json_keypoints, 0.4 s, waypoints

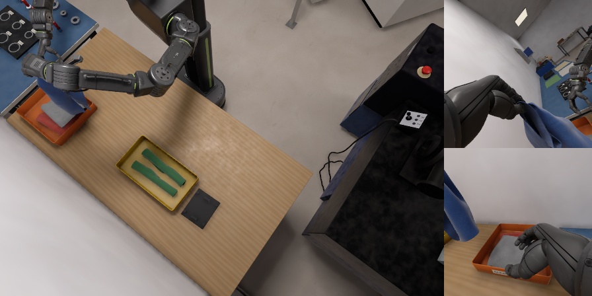R 558 -166 1000, 0 71 -71, 100 0 0, 40, tips 12 13 104, 17 65 105, 3 66 105, -11 66 102, -23 68 92. L 599 78 1295, 19 -54 -82, -28 77 -57, 0, tips 13 -35 104, 18 -45 106, 3 -39 106, -11 -38 102, -24 -40 91. Base. Camera 534 873 2095, -20 -20 -96, -71 71 0
{"right": {"points": [558.3, -250.4, 1084.6, 528.2, -165.6, 999.8, 588.1, -165.6, 999.6], "thumb": [12.4, 13.1, 104.3], "index": [17.5, 65.3, 105.1], "middle": [3.3, 65.9, 105.5], "ring": [-10.6, 66.1, 102.0], "little": [-23.4, 68.0, 91.6]}, "left": {"points": [576.3, 142.0, 1393.2, 596.4, 85.2, 1288.9, 602.1, 69.8, 1300.3], "thumb": [13.0, -34.6, 104.3], "index": [18.2, -44.5, 106.2], "middle": [2.7, -38.7, 105.5], "ring": [-11.0, -38.1, 102.3], "little": [-23.5, -40.2, 91.3]}, "base": [0.0, 0.0, 0.000]}

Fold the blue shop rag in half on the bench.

{"right": {"points": [554.9, -248.0, 1087.1, 525.1, -163.4, 1001.9, 585.0, -163.4, 1002.0], "thumb": [12.4, 13.4, 104.3], "index": [17.4, 65.2, 105.4], "middle": [3.3, 65.4, 105.4], "ring": [-10.6, 65.6, 102.0], "little": [-23.4, 68.1, 91.6]}, "left": {"points": [571.8, 145.2, 1395.0, 592.3, 88.1, 1291.0, 597.9, 72.7, 1302.5], "thumb": [18.2, -71.5, 80.0], "index": [15.1, -18.9, 92.7], "middle": [5.0, -27.2, 98.1], "ring": [-11.0, -38.0, 102.3], "little": [-23.3, -41.0, 91.3]}, "base": [-67.9, 41.5, 0.039]}
